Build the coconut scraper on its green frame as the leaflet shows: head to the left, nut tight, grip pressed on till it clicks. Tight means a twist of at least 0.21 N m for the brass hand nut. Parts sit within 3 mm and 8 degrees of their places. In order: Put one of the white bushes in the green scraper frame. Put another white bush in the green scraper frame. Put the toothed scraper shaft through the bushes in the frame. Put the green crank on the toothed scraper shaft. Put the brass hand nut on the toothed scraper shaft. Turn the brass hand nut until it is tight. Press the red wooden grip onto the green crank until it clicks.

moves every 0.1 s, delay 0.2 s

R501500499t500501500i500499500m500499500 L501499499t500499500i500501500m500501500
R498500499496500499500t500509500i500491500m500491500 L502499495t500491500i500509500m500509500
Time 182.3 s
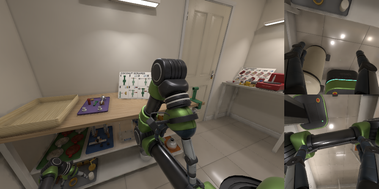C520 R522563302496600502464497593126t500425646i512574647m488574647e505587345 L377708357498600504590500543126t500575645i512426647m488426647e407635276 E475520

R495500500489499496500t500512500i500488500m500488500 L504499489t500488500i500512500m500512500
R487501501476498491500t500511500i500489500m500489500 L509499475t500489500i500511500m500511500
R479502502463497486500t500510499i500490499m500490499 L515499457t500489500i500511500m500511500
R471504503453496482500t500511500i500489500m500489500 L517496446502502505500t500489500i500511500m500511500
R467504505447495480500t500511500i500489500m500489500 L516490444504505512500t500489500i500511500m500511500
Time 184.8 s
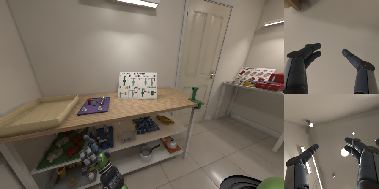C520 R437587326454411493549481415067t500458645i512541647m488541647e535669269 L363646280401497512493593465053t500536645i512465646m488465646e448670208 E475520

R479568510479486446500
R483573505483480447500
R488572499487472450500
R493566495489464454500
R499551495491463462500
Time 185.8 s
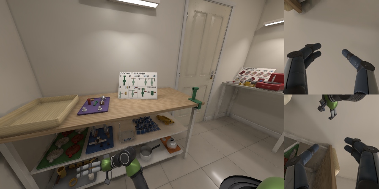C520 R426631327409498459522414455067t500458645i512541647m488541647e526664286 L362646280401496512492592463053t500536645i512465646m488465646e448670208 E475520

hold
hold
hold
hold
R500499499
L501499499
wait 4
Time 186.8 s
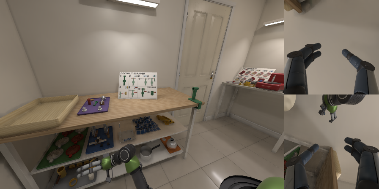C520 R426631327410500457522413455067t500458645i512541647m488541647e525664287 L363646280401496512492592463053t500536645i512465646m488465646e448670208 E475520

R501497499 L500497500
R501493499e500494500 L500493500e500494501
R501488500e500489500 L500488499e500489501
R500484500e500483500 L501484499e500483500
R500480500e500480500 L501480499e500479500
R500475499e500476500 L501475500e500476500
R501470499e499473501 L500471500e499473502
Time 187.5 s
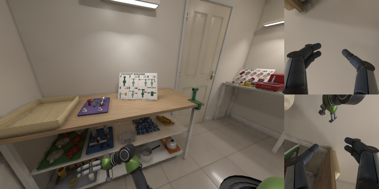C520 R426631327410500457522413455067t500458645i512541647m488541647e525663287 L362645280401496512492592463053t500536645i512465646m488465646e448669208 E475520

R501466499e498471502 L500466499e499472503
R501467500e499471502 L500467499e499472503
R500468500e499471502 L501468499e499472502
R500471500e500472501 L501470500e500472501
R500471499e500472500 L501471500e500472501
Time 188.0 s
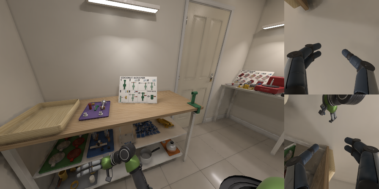C520 R426629327410500457522413455067t500458645i512541647m488541647e524662288 L362644280401496512492592463053t500536645i512465646m488465646e448669209 E475520

R501472499e500472500 L500471499e500472500
R501471499e500472500 L500471499e500472500
R501472499e500472500 L500472499e500472500
R501471500e500472500 L501471500e500472501
R500472500e500472500 L501472500e500472500
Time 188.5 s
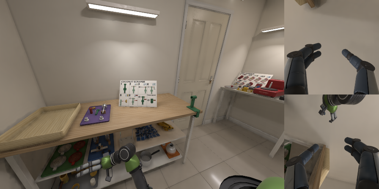C520 R426629327410500457522413455067t500458645i512541647m488541647e524662288 L362644280401496512492592463053t500536645i512465646m488465646e448669209 E475520

R500471500e500472500 L501471499e500472501
R500472499e500472500 L501472499e500472500
R501472499e500472500 L500472499e500472500
R501471499e500472500 L500471499e500472501
R501471499e500472500 L500471499e500472501
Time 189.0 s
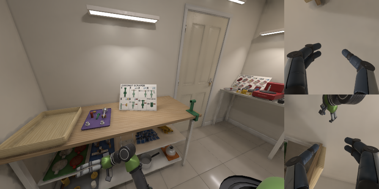C520 R426629327410500457522413455067t500458645i512541647m488541647e524664288 L363644280401496512492592463053t500536645i512465646m488465646e448670209 E475520

R501472499e500472500 L501472500e500472500
R501471499e500472500 L501471500e500472501
R501472499e500472500 L501472500e500472500
R500471500e500472501 L501471499e500472501
R500472500e500472500 L501472499e500472500
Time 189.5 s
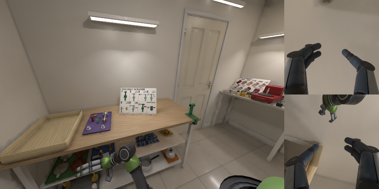C520 R426629327410500457522413455067t500458645i512541647m488541647e524662288 L362644280401496512492592463053t500536645i512465646m488465646e448669209 E475520

R500471500e500472500 L501472499e500472500
R501471499e500472500 L500471499e500472501
R501471499e500472500 L500471499e500472501
R501472499e500472500 L500472499e500472501
R501472499e500472500 L501471500e500472501
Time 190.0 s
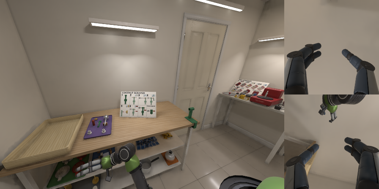C520 R426629327410500457522413455067t500458645i512541647m488541647e524662288 L363644280401496512492592463053t500536645i512465646m488465646e448669209 E475520

R501471499e500472500 L501471500e500472501
R501471499e500472500 L501471499e500472501
R501471499e500472500 L501472499e500472500
R500472499e500472500 L501472499e500472500
R500472499e500472500 L501472499e500472500
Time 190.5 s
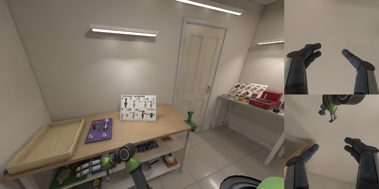C520 R426629327410500457522413455067t500458645i512541647m488541647e524664288 L363644280401496512492592463053t500536645i512465646m488465646e448670208 E475520

R500474499e500472499 L500473499e500472500
R501476500e502473498 L500476499e501472498
R501481500e502477498 L500481499e501475498
R501486500e501483498 L501486499e501482499
R501491499e501490499 L501491499e500490500
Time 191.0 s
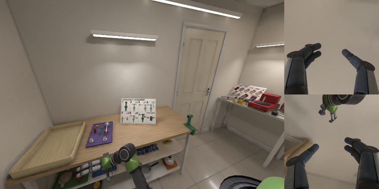C520 R426630327410500457522413455067t500458645i512541647m488541647e525663287 L362645280401496512492592463053t500536645i512465646m488465646e448669208 E475520

L501495500
hold
hold
hold
hold
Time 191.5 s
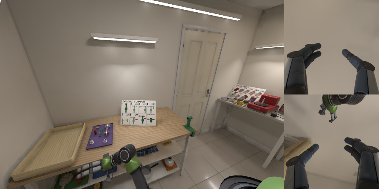C520 R426631327410500457522413455067t500458645i512541647m488541647e525664287 L363646280401496512492592463053t500536645i512465646m488465646e448670208 E475520

B503497498
B508492494
B514486490
B519481486
B524475481
B529469477
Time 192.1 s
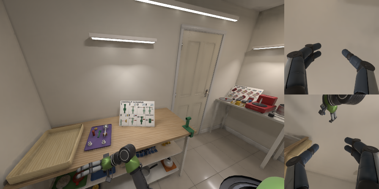C520 R426631328410500457521413455067t500458645i512541647m488541647e525664288 L363646280401496512492593463053t500536645i512465646m488465646e448670209 E475520

B534464474
B538460471
B541457468
B544453466
B546450464
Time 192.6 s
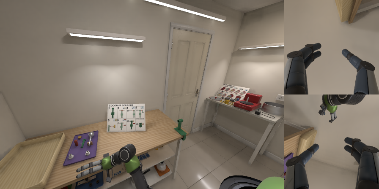C520 R426631328410500457521413455067t500458645i512541647m488541647e527664290 L363646280401496512492592463053t500536645i512465646m488465646e449670212 E475520

B548448463
B549447461
B550446461
B550446460
B550447461
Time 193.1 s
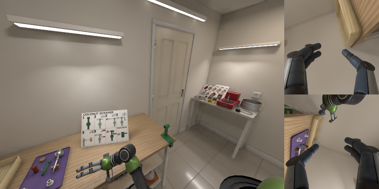C520 R426631327410500457522413455067t500458645i512541647m488541647e527664290 L363646280401496512492592463053t500536645i512465646m488465646e449670212 E475520

B549448462
B547450464
B545452465
B542455467
B538459470
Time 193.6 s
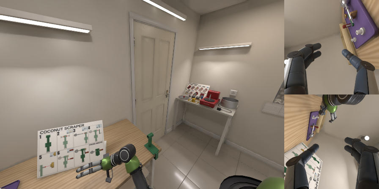C520 R426631327410500457522413455067t500458645i512541647m488541647e527664289 L363646279401496512492592463053t500536645i512465646m488465646e449670211 E475520

B534464474
B530469477
B525474481
B520480485
B514485489
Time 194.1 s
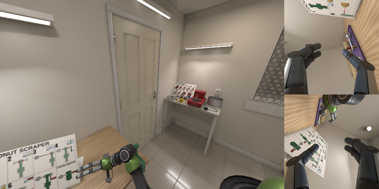C520 R426631327410500457522413455067t500458645i512541647m488541647e526664287 L362645279401496512492592463053t500536645i512465646m488465646e448670209 E475520

B509491493
hold
hold
hold
hold
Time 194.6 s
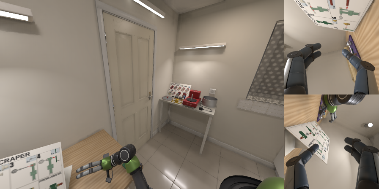C520 R426631327410500457522413455067t500458645i512541647m488541647e524664286 L362645279401496512492592463053t500536645i512465646m488465646e448670207 E475520

hold
hold
hold
hold
hold
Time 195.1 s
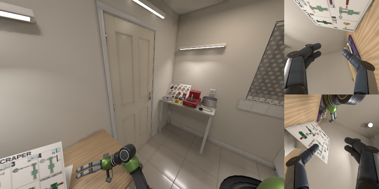C520 R426631327410500457522413455067t500458645i512541647m488541647e525664287 L362646280401496512492592463053t500536645i512465646m488465646e448670208 E475520

E510506
E535522
E568544
E600564
E618576
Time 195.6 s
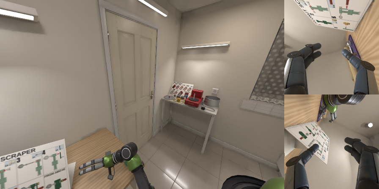C522 R433630332407500464518413454067t500458645i512541647m488541647e529663285 L367645289402496519489592463053t500536645i512465646m488465646e447669212 E479522

E619576
E600565
E567543
hold
hold
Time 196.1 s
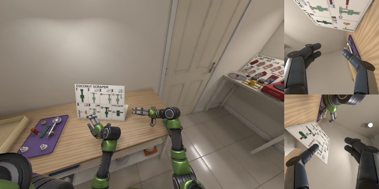C544 R504621355402500522489413451067t500458645i512541647m488541647e557654262 L425636357430496571471592476053t500536645i512465646m488465646e448660247 E513544

hold
hold
hold
hold
L498500499493504500500
L493501499485509501500
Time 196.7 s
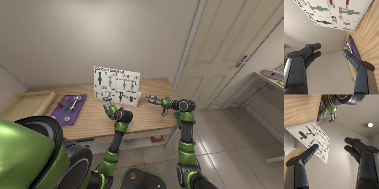C546 R511621355404500527487413452067t500458645i512541647m488541647e558654259 L431635361433496574469592477053t500536645i512465646m488465646e449660250 E516546

L479506500475515501500
L463511500468520502500
L445517500464522501500
L433520500464523501500
L425520499465522501500
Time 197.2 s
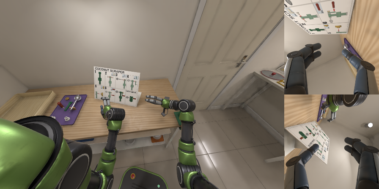C546 R511621355404500527487413452067t500458645i512541647m488541647e558654259 L419640362451526583460578452053t500536645i512465646m488465646e450660251 E516546

L421519497468520501500
L419516495470519501500
L418514494471518501500
L418511493471517501500
L418508491472517500500
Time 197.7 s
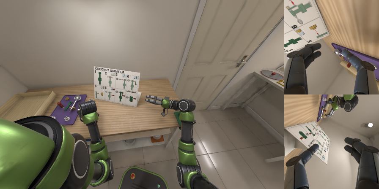C546 R511621355404500527487413452067t500458645i512541647m488541647e559654259 L388649360474561575443553437053t500536645i512465646m488465646e445659267 E516546

L418505490472517500500
L418502488472517500500
L419498486472518501500
L419495484471518501500
L421491482470520501500
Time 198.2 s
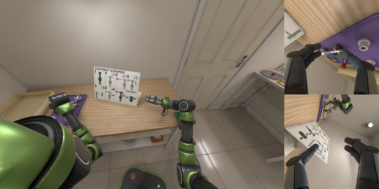C546 R511621354404500527487413452067t500458645i512541647m488541647e559654259 L358651356489584553429531437053t500536645i512465646m488465646e424651286 E516546

L423489480468521501500
L428489479466523501500
L437492479466523501500
L457499484474518501500
L476506490
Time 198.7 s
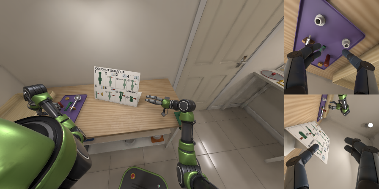C546 R511621354404500527487413452067t500458645i512541647m488541647e559654259 L328649347500599514412506453054t500536645i512465646m488465646e402633299 E516546

L491508495
L498505498
hold
hold
hold
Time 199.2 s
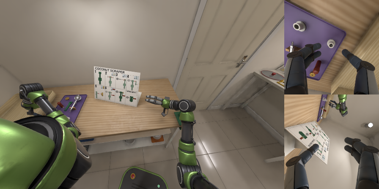C546 R511621354404500527487413452067t500458645i512541647m488541647e559654259 L322651345500600501408500461054t500536645i512465646m488465646e398630300 E516546

hold
hold
hold
L502498499
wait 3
L499510500t500496500i500504500m500504500
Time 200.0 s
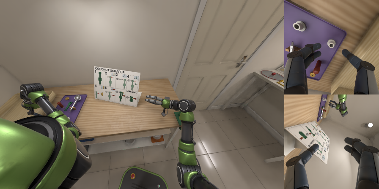C546 R511621354404500527487413452067t500458645i512541647m488541647e559654259 L322651345499600501408500461054t500536645i512465646m488465646e399630300 E516546

L498520501t500495500
L497527501t500495500i500505500m500505500
L498526500t500495500i500505500m500505500
L499523500t500495500
L501520499t500495500i500504500m500504500
L501514499t500495500i500504500m500504500
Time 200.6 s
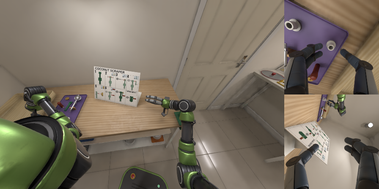C546 R511621354404500527487413452067t500458645i512541647m488541647e559654259 L321660345500600501408500461040t500529646i512471646m488471646e400632299 E516546

Lt500495500i500504500m500504500
Lt500495500i500504500m500504500
Lt500495500i500504500m500504500
Lt500495500i500504500m500504500
Lt500495500i500504500m500504500
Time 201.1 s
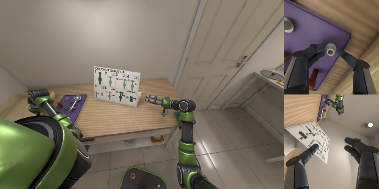C546 R511621354404500527487413452067t500458645i512541647m488541647e559654259 L321664346500600501408500461029t500522646i512476646m488476646e401633298 E516546

Lt500495500i500504500m500504500
L500498499t500495500i500504500m500504500
L500493499t500495500i500504500m500504500
L500487499t500495500i500504500m500504500
L501478499t500499500i500504500m500504500
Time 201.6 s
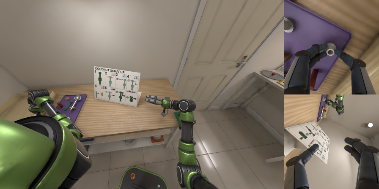C546 R511621354404500527487413452067t500458645i512541647m488541647e559654259 L321664346500600501408500461015t500514646i512482646m488483646e401633299 E516546

L501471498t500498499i500501500m500501500
L501471498t500494497i500503498m500503498
L501476499t500490496i500505498m500505498
L501485499t500490496i500507498m500507498
Li500507498m500507498
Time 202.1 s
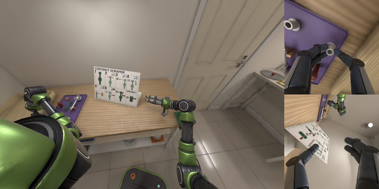C546 R511621354404500527487413452067t500458645i512541647m488541647e559654259 L321655345499600501408500461011t500512645i512484646m488484646e399631300 E516546

hold
hold
hold
R500502499 L503493499
R499504499500500499500 L509488501501501499500
R498504499 L525484505508507496500
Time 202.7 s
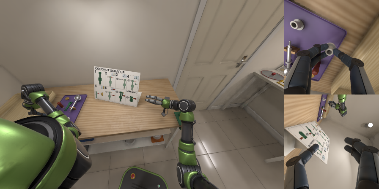C546 R511621354404500527487413452067t500458645i512541647m488541647e559654259 L321653346500600501408500461010t500511645i512484646m488484646e399630300 E516546

L544485509515514491500
L562487511522521487500
L573489512524526484500
R501499498 L579490512525527484500
L581491512523527484500
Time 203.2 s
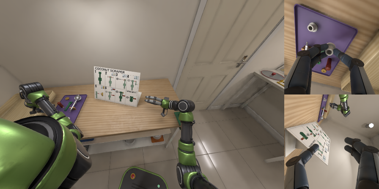C546 R510622355404501527486413452067t500458645i512541647m488541647e559654259 L335648349510598516404514476010t500511645i512484646m488484646e404637296 E516546

L582492511521526485500
L582492510519526485500
L583492510517525485500
L583491509516524485500
L583490508515524486500
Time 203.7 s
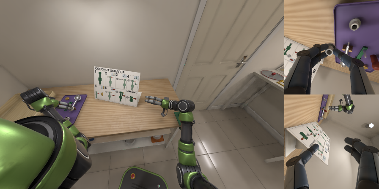C546 R510622355404501527486413452067t500458645i512541647m488541647e559654259 L368644355538586535408534519010t500511645i512484646m488484646e414646288 E516546

L583489507514523486500
L583489507513523486500t500493497i500508497m500508497
L583489507512522486500
L582488506511522486500
L582487505511521486500
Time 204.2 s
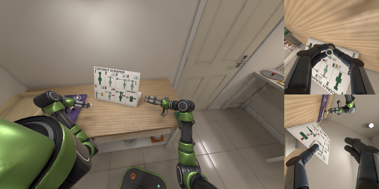C546 R510622355404501527486413452067t500458645i512541647m488541647e559654259 L405640360566568533429542556010t500511645i512484646m488484646e425652284 E516546

L583486504510521486500
L583486503510521485500
L583485503509521485500
L583484502509521484500
L583483502509521484500
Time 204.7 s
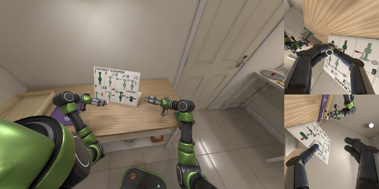C546 R510622355404501527486413452067t500458645i512541647m488541647e558654259 L435635362583552520454544577010t500512645i512484646m488484646e434655282 E516546

L583483501508522483500
L583482500508522481500
L582481499508523479500
L578481498508525476500
L570483497508526475500
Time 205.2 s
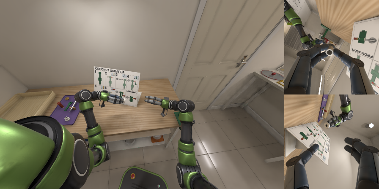C546 R510622355404501527486413452067t500458645i512541647m488541647e558654259 L468628362595531498489540591010t500512645i512484646m488484646e442655283 E516546

L552487498507523476500
L532492499505518479500
L515496500503511486500
hold
hold
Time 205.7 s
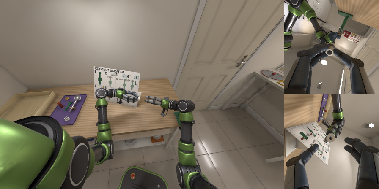C546 R510622354404501527486413452067t500458645i512541647m488541647e558654259 L491622361595502469529528591010t500512645i512484646m488484646e445655287 E516546

L501499499500500499500
hold
hold
hold
hold
L500500498
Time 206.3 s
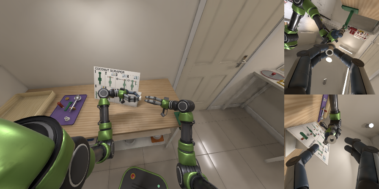C546 R510622354404501527486413452067t500458645i512541647m488541647e558654259 L492622361594498466533526591010t500512645i512484646m488484646e446654287 E516546

hold
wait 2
R491500502501502501500t500504500i500496500m500496500
R483501505501503501500t500505500i500495500m500495500
R477501506t500505500i500495500m500495500
R478500506500502501500t500505500i500495500m500495500
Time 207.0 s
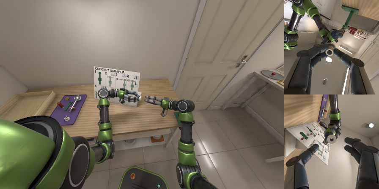C546 R509622355404500528486413452063t500459645i512540647m488540647e557654258 L492622361594498466533526591010t500512645i512484646m488484646e446655287 E516546

R480500505t500505500i500495500m500495500
R483500504t500505500i500495500m500495500
R488499503t500505500i500495500m500495500
R494499501t500505500i500495500m500495500
Rt500505500i500495500m500495500
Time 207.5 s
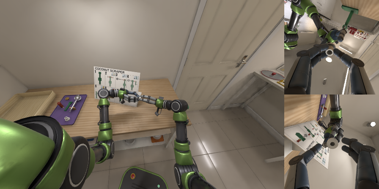C546 R500623358405499530486413452049t500467645i512532647m488532647e555654259 L492622361594498466533526591010t500512645i512484646m488484646e446655287 E516546

Rt500505500i500495500m500495500
Rt500505500i500495500m500495500
Rt500505500i500495500m500495500
Rt500505500i500495500m500495500
Rt500505500i500495500m500495500
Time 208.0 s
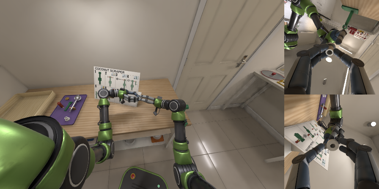C546 R499622358405499530486413452033t500475645i512525647m488525647e555654260 L492622361594498466533526591010t500512645i512484646m488484646e446655287 E516546

Rt500505500i500495500m500495500
Rt500505500i500495500m500498500
Rt500503499i500498499m500498499
Rt500507497i500494498m500494498
Rt500512495i500491496m500490496
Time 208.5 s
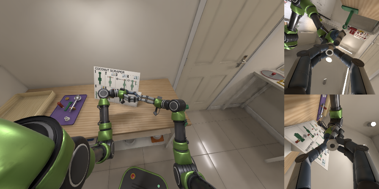C546 R499622358405499530486413452025t500479646i512521647m488521647e555654260 L492622361594498466533526591010t500512645i512484646m488484646e446655287 E516546

Rt500512495i500490496m500489496 Lt500493498
Rt500512496i500489497m500489497
hold
R501499498
hold
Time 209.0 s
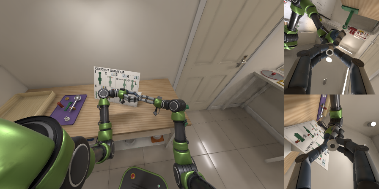C546 R499622358405499530486413452023t500481645i512520646m488521646e555654260 L492622361594498466533526591011t500512645i512485646m488485646e446655287 E516546

hold
R501499498 L500499499501500500500t500496499i500503499m500504499
L500499499502500499500t500501500i500501500m500501500
L500499499501500500500t500501500i500498500m500498500
R502499498 L499499499t500503500i500497500m500497500
R507499497 L493499502499500501500t500503500i500496500m500496500
